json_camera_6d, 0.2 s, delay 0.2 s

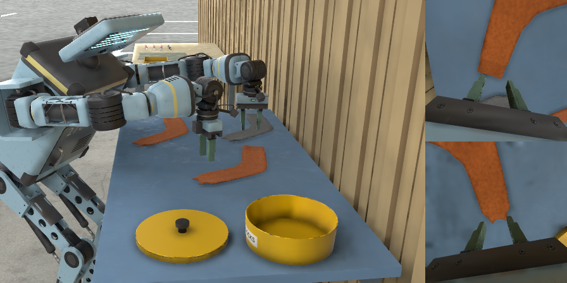R -18 41 1509, -2 94 34, 46 31 -83, 46. L 139 -55 1765, -2 94 34, -100 0 -4, 45. Base. Camera 642, 1 -94 -34
{"right": {"position": [-0.018, 0.041, 1.509], "rotation": [0.887, -0.138, 0.440, 0.461, 0.307, -0.833], "gripper": 0.046}, "left": {"position": [0.139, -0.055, 1.765], "rotation": [0.038, 0.344, -0.938, -0.999, -0.004, -0.042], "gripper": 0.045}, "base": [0.000, 0.000, 0.000]}

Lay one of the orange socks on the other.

{"right": {"position": [-0.019, 0.084, 1.524], "rotation": [0.887, -0.140, 0.440, 0.462, 0.308, -0.832], "gripper": 0.041}, "left": {"position": [0.151, -0.013, 1.783], "rotation": [-0.032, 0.343, -0.939, -0.999, -0.020, 0.027], "gripper": 0.040}, "base": [0.000, 0.000, 0.000]}
